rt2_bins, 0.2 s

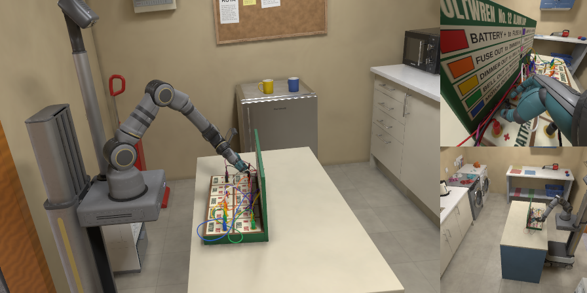R 518 141 89, 65 2 -76, 1 -100 -2, 18, tips 13 18 104, 13 62 105, 5 37 62. Base. Camera 448 -1255 756, -2 93 -37, 100 -2 -9

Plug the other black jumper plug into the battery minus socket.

0 99 131 154 139 121 107 199 128 128 128 128 126 128 128 128 128 128 128 128
